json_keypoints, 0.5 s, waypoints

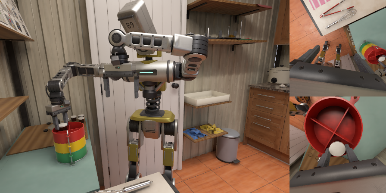R 322 -418 168, 0 0 -100, 99 -14 0, 46. L 403 -31 364, 0 0 -100, 0 -100 0, 110. Base. Camera 983 212 503, -94 -24 -23, -24 97 -3
{"right": {"points": [321.7, -418.0, 287.6, 289.0, -413.4, 167.6, 354.1, -422.8, 167.5]}, "left": {"points": [402.5, -31.1, 483.8, 402.6, -96.1, 363.9, 402.5, 33.9, 363.8]}, "base": [0.0, 0.0, 0.000]}

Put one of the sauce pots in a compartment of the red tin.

{"right": {"points": [321.7, -418.1, 268.3, 290.3, -413.7, 148.3, 353.2, -422.8, 148.3]}}
